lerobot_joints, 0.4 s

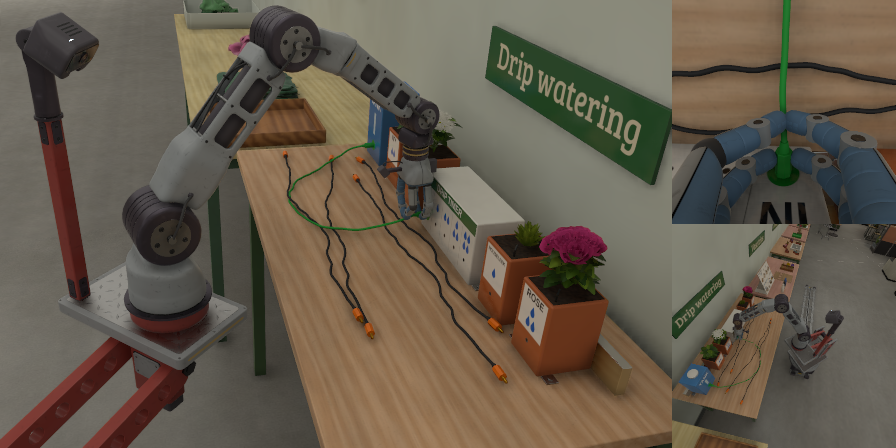R joints 29 33 94 -1 50 -77, 835 -298 51, 5 -4 -100, 66 75 0, 0, tips 19 -4 144, 18 7 145, -18 13 145, -18 -14 146. Torso joints 329. Base. Camera -491 -859 777, 76 45 -47, 52 -85 4
{"j1.pos": 29.2, "j2.pos": 32.9, "j3.pos": 93.7, "j4.pos": -0.8, "j5.pos": 49.9, "j6.pos": -77.3, "grip.pos": 0, "thumb_x.pos": 18.9, "thumb_y.pos": -4.1, "thumb_z.pos": 143.9, "index_x.pos": 18.4, "index_y.pos": 7.3, "index_z.pos": 145.4, "middle_x.pos": -18.4, "middle_y.pos": 12.8, "middle_z.pos": 145.5, "ring_x.pos": -18.4, "ring_y.pos": -14.1, "ring_z.pos": 145.6, "t1.pos": 328.6, "forward.pos": 0.0, "left.pos": 0.0, "turn_left.pos": 0.0}

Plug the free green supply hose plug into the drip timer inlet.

{"j1.pos": 29.2, "j2.pos": 32.6, "j3.pos": 93.9, "j4.pos": -0.9, "j5.pos": 49.6, "j6.pos": -77.2, "grip.pos": 24, "thumb_x.pos": 18.7, "thumb_y.pos": -22.7, "thumb_z.pos": 147.0, "index_x.pos": 18.4, "index_y.pos": 22.1, "index_z.pos": 146.8, "middle_x.pos": -18.4, "middle_y.pos": 22.3, "middle_z.pos": 147.0, "ring_x.pos": -18.4, "ring_y.pos": -22.5, "ring_z.pos": 147.1, "t1.pos": 328.7, "forward.pos": 0.0, "left.pos": 0.0, "turn_left.pos": 0.0}
